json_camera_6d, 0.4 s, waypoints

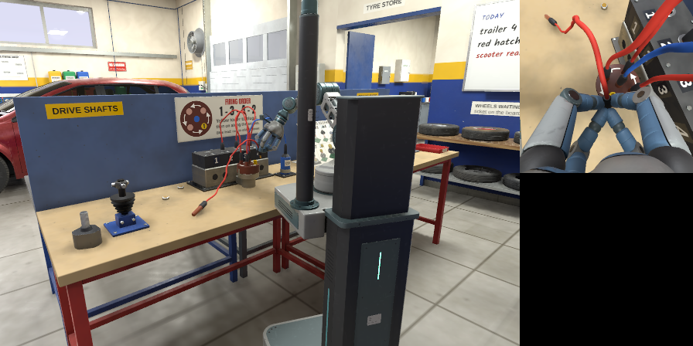R 11 -115 1624, -53 85 4, 27 12 95, 6, tips 0 -16 154, 20 0 156, 0 10 151, -6 0 150. Base. Camera 500, -1 -97 -26
{"arm": {"position": [0.011, -0.115, 1.624], "rotation": [-0.805, -0.513, 0.298, 0.274, 0.124, 0.954], "gripper": 0.006, "thumb": [0.000, -0.016, 0.154], "index": [0.020, 0.000, 0.156], "middle": [0.000, 0.010, 0.151], "ring": [-0.006, 0.000, 0.150]}, "base": [0.000, 0.000, 0.000]}

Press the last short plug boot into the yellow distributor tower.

{"arm": {"position": [-0.007, -0.112, 1.634], "rotation": [-0.701, -0.597, 0.389, 0.279, 0.272, 0.921], "gripper": 0.000, "thumb": [0.000, 0.013, 0.134], "index": [-0.026, 0.000, 0.117], "middle": [0.000, -0.023, 0.121], "ring": [0.025, 0.000, 0.120]}, "base": [0.000, 0.000, 0.000]}
